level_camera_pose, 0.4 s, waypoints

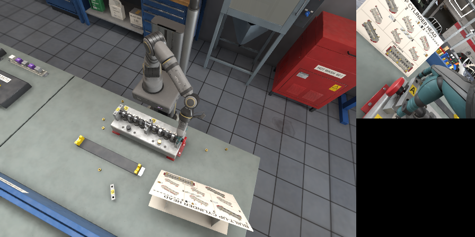R 94 818 340, -2 100 0, -40 -1 -91, 52, tips 13 -6 105, 13 79 106, 6 38 52. Base. Camera 990, 9 87 48, 99 -10 0
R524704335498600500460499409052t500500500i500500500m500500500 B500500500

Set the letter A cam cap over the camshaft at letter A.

R524707335498600500460499409037t500510502i499490501
